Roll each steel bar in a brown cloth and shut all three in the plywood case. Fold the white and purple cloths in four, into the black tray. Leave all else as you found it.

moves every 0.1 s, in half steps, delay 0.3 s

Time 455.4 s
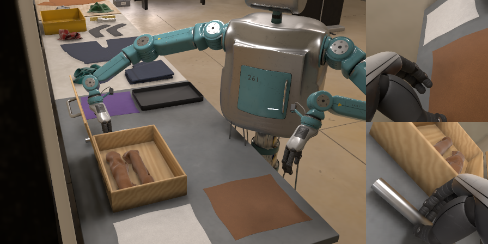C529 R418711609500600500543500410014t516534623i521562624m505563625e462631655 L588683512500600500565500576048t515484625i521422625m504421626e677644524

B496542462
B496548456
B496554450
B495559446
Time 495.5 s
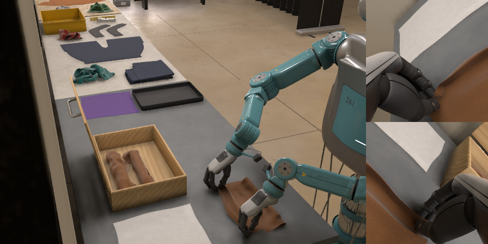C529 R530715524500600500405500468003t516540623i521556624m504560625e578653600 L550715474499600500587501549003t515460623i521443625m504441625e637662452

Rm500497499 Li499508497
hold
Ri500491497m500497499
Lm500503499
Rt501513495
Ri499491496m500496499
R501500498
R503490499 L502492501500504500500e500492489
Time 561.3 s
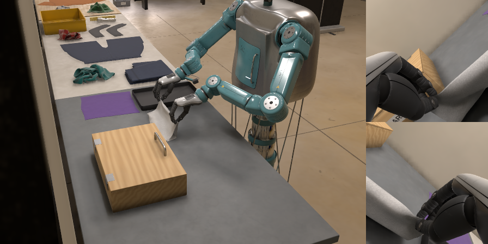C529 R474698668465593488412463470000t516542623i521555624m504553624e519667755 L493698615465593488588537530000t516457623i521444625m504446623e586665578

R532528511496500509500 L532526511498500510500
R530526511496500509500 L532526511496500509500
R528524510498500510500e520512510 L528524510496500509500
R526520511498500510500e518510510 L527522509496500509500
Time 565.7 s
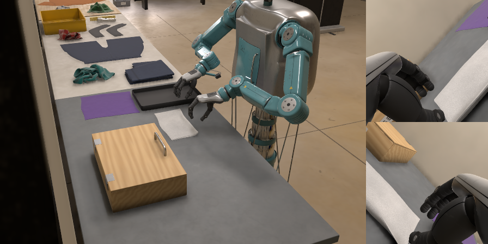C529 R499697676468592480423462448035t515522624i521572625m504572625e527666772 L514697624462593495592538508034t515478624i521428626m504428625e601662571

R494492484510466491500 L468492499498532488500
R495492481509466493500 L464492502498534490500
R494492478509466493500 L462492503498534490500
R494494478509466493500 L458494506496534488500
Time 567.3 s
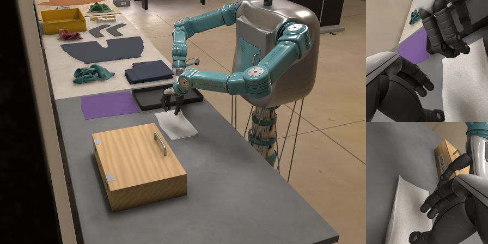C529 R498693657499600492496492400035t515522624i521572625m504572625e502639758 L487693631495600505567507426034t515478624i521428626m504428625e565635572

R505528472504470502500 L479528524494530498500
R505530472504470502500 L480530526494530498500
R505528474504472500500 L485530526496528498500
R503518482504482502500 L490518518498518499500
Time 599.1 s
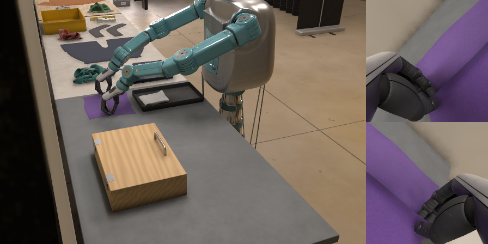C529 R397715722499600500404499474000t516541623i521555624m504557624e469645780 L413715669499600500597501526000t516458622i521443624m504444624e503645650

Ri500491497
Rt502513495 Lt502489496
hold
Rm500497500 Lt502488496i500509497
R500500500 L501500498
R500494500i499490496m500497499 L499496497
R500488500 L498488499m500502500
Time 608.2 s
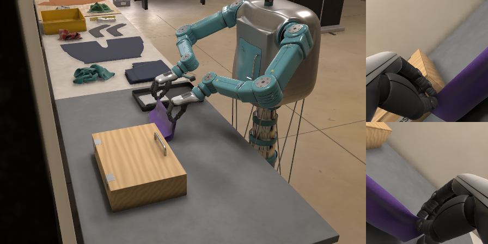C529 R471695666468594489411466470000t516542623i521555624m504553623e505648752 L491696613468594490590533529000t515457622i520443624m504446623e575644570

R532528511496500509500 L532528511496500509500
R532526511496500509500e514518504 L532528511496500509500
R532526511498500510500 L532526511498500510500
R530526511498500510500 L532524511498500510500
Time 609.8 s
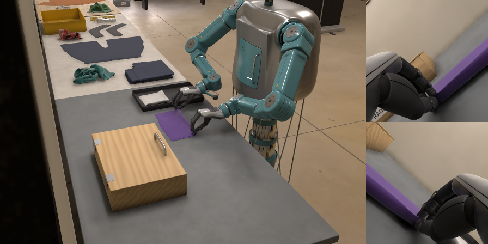C529 R494713674446582482422443474000t516542623i521555624m504554623e518665756 L513713621445582483578557525000t515456622i520443624m504446623e588661574

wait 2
Rt501512496i500491497 Lt502490496i500509497
Rt500504499i500496499m500502501 L502500501t501498499i501504499m500498501
R502498501t499494501i500503501m500506502 L502498501t500507501i501498500m500494501
R504496502t499493501i500504500 L504496500t500510502i500497501m500494502
R506496502t499487501i500510501m500509501 L504496500t500515502i500491501m500492501
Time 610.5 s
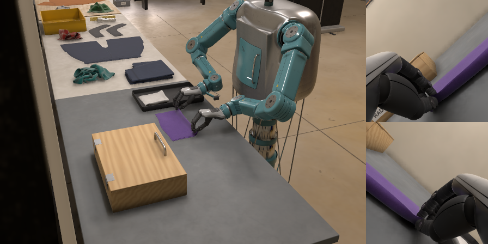C529 R494713674446582482422443474000t516542623i521555625m504554624e518665756 L513713621445582483578557525000t515457623i521443625m504446624e588661574

R507496503t500495500i500504500m500502500 L506496502t500507501i500496501m500497501
R511496505t500493500i500506500m500506500e496498498 L511496505t500507500i500494500m500494500
R516496504t500498500i500501500m500502500 L517494505t500501500i500499500m500498500
R519492506t500493500i500507500m500507500 L519494506t500506500i500494500m500494500
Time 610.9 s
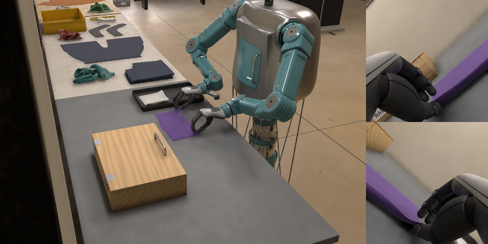C529 R495712675446582482422443474014t515532624i521562625m504562625e519665756 L514712622445582483578557525016t515469624i521438625m504438625e589661574

R521490507t500497500i500503500m500503500 L519492506t500502500i500498500m500498500
R517486507502500494500t500494500i500505500m500505500 L517486507502498496500t500505500i500495500m500495500
R513480505504500491500t500498500i500502500m500502500 L513478505502500490500t500502500i500499500m500498500
R510472502504500491500t500496500i500504500m500504500 L509470504503500488500t500504500i500496500m500496500
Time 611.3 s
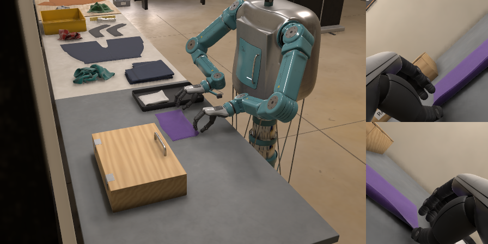C529 R499711676446582482422443474026t515526624i521567625m504567625e519665757 L518711623445582483578557525026t515474624i521432625m504433625e591662573

R508468501504500491500 L507468503502500490500e492482488
R504478502503500493500 L506478502502500494500
hold
hold
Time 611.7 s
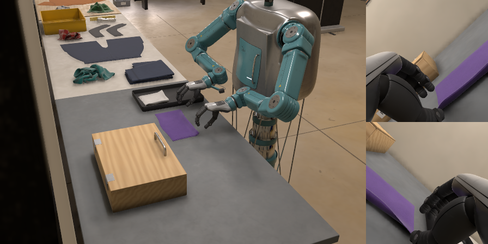C529 R501705677451586484419449473033t515523624i521571625m504571625e518663758 L521705624451586484582551526033t515477624i521429625m504429625e590659571

hold
R496486498502490494500 L488488497500510494500
R493474497505478489500 L479474493501518487500
R491470496507472488500e472448531 L477468493502522486500
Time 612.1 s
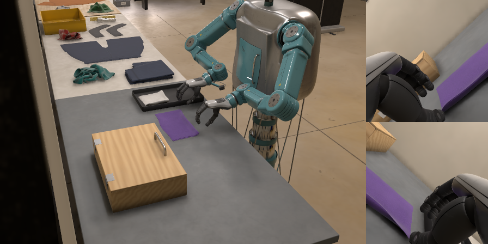C529 R502704677453587484418450472035t514522624i521572625m504572625e517663759 L521704624452586485582550526035t515478624i521428625m504428625e590659571

R492472494507472488500e473446528 L476472494504524486500
R492474492507472488500 L474474494504524486500
R493476491507472488500 L474476494502522486500
R494480489507472488500 L474480495502522486500
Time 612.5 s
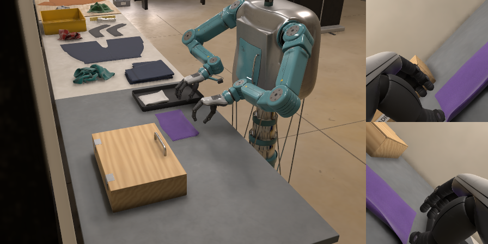C529 R500700676462590481420457458035t515522624i521572625m504572625e513656763 L517700623458590491589543516035t515478624i521428625m504428625e590652566

R492484488505470487500 L472484495502524486500
R492488488506468490500 L469488496501528487500
R494490484509468493500 L468490498498532488500e482452490
R495492481511468494500 L465492501496534490500
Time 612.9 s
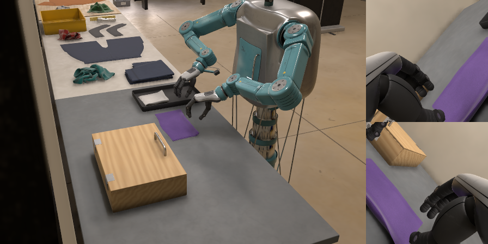C529 R500695674474594480427467440035t515522624i521572625m504572625e509646768 L512695623467594499594533501035t515478624i521428625m504428625e588642562

R494492478509466493500e479454489 L462492503496534490500
R495494476509466493500 L460494507496534488500
R493494475509466493500 L459494509498534488500
R496494474509466493500 L459494511498534490500
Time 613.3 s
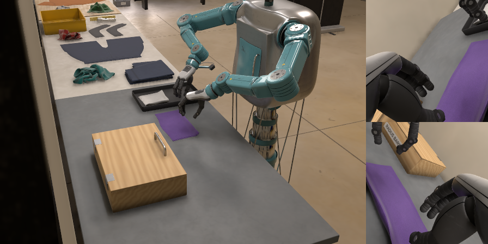C529 R499693670484597482442475422035t515522624i521572625m504572625e506638769 L505693622476597504594525478035t515478624i521428625m504428625e585633560

R496496472509468493500 L462496512496532490500
R497498475509472495500 L469498513496528490500e438420539
R500498480506474496500 L481502520500528489500e430408558
R501498483506478496500 L478498512499522493500e431406571
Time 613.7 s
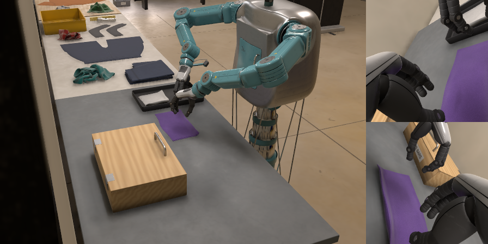C529 R498692665493599485463484408035t515522624i521572625m504572625e502628765 L497692625485599507587517454035t515478624i521428625m504428625e575622563

R500500485505480498500 L471496501494514498500e464466539
R500502485504482500500 L477498503496516498500e500536496
R501504483504482500500 L490504509499520497500e510568480
R502506479504478500500 L486506512497524497500
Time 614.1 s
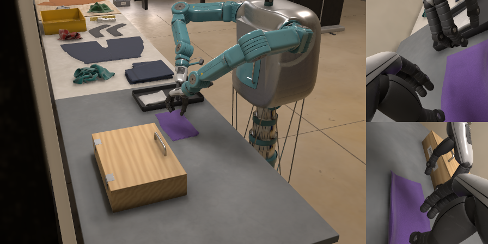C529 R498692661498599490482490402035t515522624i521572625m504572625e498618755 L491692627491599506578510438035t515478624i521428625m504428625e559603575

R503510477504474500500 L480512517495526496500
R502516475504472500500e497468440 L477518523497530497500
R501520472506470500500e499502452 L477522523496530498500
R502524470506470502500e499538467 L477524523496530498500
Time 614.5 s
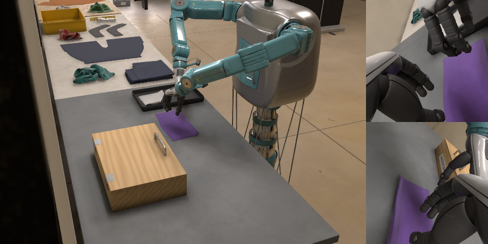C529 R499693657499600493498493400035t515522624i521572625m504572625e496610746 L487693630495600505567507426035t515478624i521428625m504428625e559617574

R505528472504470500500e500558474 L478526526496530498500
R507530473504470500500 L480530526494530498500
R508530471504468500500 L482532527494530498500
R506522481502478501500 L489524521496522498500
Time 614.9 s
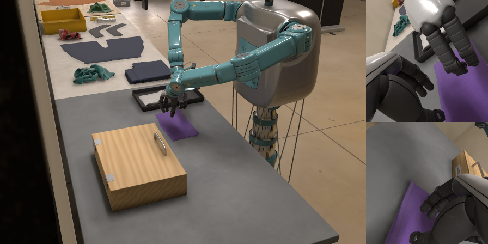C529 R499698651500600497519497402035t515522624i521572625m504572625e496616737 L483698635498600503548504413035t515478624i521428625m504428625e553627583

R503510493
R501502498
hold
hold
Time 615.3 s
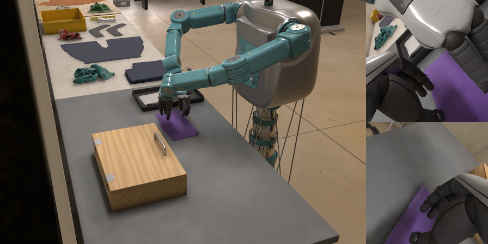C529 R500703647501600499534499406035t515522624i521572625m504572625e497624733 L480703639500600501534501406035t515478624i521428625m504428625e549632592

R500516500 L498516499
R500532500 L498532499
R500536500 L500538500
R498532499 L499532497
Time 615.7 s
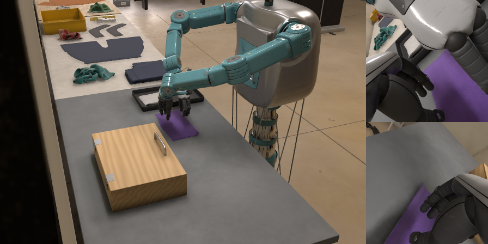C529 R500704647500600499534499406035t515522624i521572625m504572625e497625733 L480704639500600501535501406035t515478624i521428625m504428625e549633593

R498528499 L499528497
R500524500 L500524500
R500520500 L500520500
R500516500 L500516500
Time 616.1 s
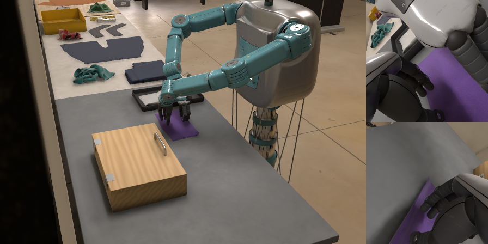C529 R500711646500600499534499406035t515522624i521572625m504572625e498631731 L480711638500600501535501406035t515478624i521428625m504428625e549638596

R501512498 L500512500
R500508500 L500508500
hold
Lm501500500
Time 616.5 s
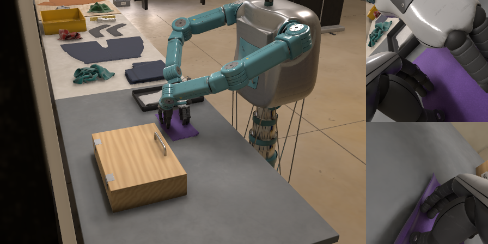C529 R500715646500600499534499406035t515522624i521572625m504572625e499633731 L480714638499600501535501406035t515478624i521428625m504428625e549640598

Rt501500501
hold
Lm500499500
R500506500t501503500i500499500m500499500 Lt500497500i500501500m500501500
Rt501507499i500496500m500497500 Lt501492499i500505500m500502500
Rt501511498i500493499m500496499 Lt501487497i500508498m500504499
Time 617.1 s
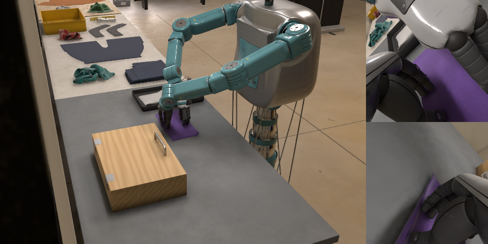C529 R500715646500600498534499406035t515522625i521572625m504572625e499633731 L480715638499600501535501406035t515478624i521429625m505428625e549640598

Rt501509498i500495499 Lt501488497i500508498m500504499
Rt500507498i500496499m500497499 Lt501491498i500506498m500504499
Rt500502500i500499500 Lt500496500i500503500
Rt500504499i500497500m500498500 Lt500494499i499505500m500503500
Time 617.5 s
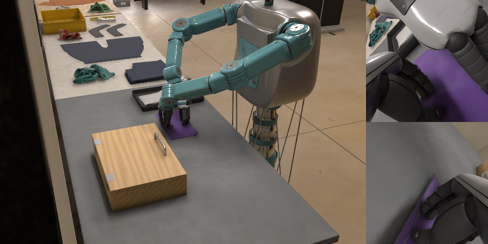C529 R500715646500600499534499406024t515529624i521567625m504569625e499633730 L480715639499600501535501406022t516470623i521434624m505431624e549640598

Rt501506499i500496499m500497500 Lt500496499m500503500
Rt501511497i500493498m500496499 Lt500495499i500505499m500503500
R499502502t501508498 Lt500499500m500502500
Rt501509497i499493498m500496499 Li500501500
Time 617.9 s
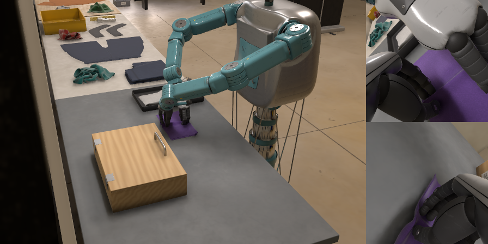C529 R500715646500600499534499406018t515533623i521565624m504566624e499634731 L480715639499600501535501406011t516462622i521439624m505435624e549640598

Rt501505499i499495500 Lt500502501
Rt501506498i500495499m500497500 Lt500501501m500501501
Rt501505499i500495499m500497500 Lt500498500i500502500m500502501
Lt500495499i500504499m500503500
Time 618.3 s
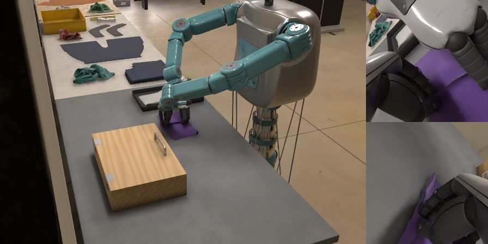C529 R500715646500600499534499406002t516543620i520558623m504561623e499634731 L480715639499600501535501406006t516461621i521442623m505438623e549640598

Ri500496499m500498500 Lt500493498i500505499m500503500
Rt500504499m500498500 Lt500493498i500505499m500503499
hold
Rt500503499i500496499 Lt500495499m500502500
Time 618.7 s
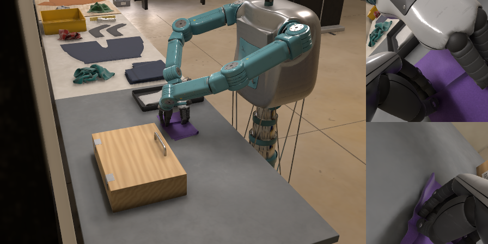C529 R500715646500600499534499406000t516543621i521558623m504559624e499634731 L480715639499600501535501406002t516459621i521443623m505441624e549640598

Rt500502500 Lt500497499i500503499
Rt500501500i500497500m500499500 Lt500499500i500502500m500501501
Ri500498500 Lt499501500i500501500
Rt500500501i500499500 Lt499502501m500499500
Rt500498501 Lt499503501i500499500m500499500
Rt500497501i500501500 Li500499501
Rm500500501 Lt499504501i500498501
Rt499497501i500501501m500501501 Lm500499501
Rt499497501i500501501 Lt499504501
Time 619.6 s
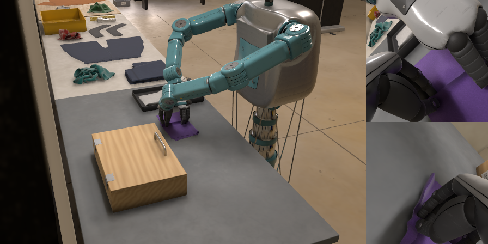C529 R500715646500600499534499406003t516540623i521557624m504558624e499634731 L480715639499600501535501406003t516461623i521444624m505442624e549640598

Rt500500501i500499500m500499500 Lt499500500i500501500
Rt501507498i500495498m500497499 Lt500494498i500504498m500502499
Rt502513495i499491497m500495498 Lt501487496i500508497m500504498
Rt501513495i499491497m500495498 Lt501487495
hold
Li499508497m500503499
Rt502513495
Ri500491497
Lm500503499
Rt502514495
R500498500 L500500500
R500494500 L500496500
R498488499m501495498e495486496 L498490499
R500484500 L499484497
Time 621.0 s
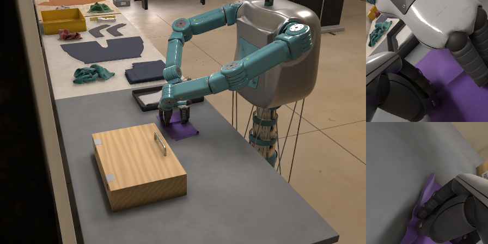C529 R500715646500600499534499406000t515541623i521555625m504556624e499633731 L480715638499600501535501406000t516459622i521444624m504444624e549640598

R500478500 L501476498i499509497
R500472500i499490496 L502472501e497476486
R500466500 L499466502t501488496
R500462500 L499462502m500503499
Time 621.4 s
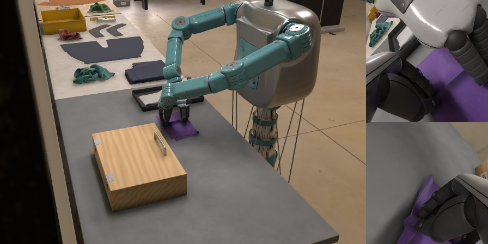C529 R500712646500600499534499406000t516541623i521556625m505556624e498630731 L480712638499600501535501406000t516459622i521444624m504445624e549638596

R499458502 L500458500
R499454502 L500456500t501487495i500510496
R499454502 L499454502m500503499
R499458502503498499500e497468503 L499458502
